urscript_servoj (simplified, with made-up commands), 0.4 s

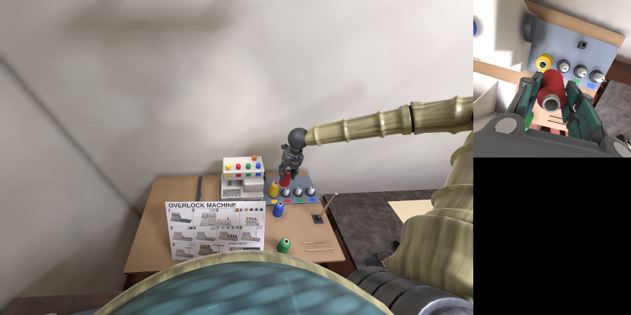R joints 120 61 33 117 90 57 -121, 611 -388 231, 0 0 -100, -17 -98 0, 44. Torso joints 830. Base. Head -13 46. Camera 129 -19 920, 68 -16 -72, -22 -97 0
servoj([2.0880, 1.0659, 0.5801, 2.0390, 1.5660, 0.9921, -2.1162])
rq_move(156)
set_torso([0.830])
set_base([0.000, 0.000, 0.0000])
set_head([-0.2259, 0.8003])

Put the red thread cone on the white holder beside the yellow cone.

servoj([2.0012, 1.0670, 0.5550, 1.9365, 1.5421, 0.9093, -2.1924])
rq_move(180)
set_base([0.000, 0.000, -0.0002])
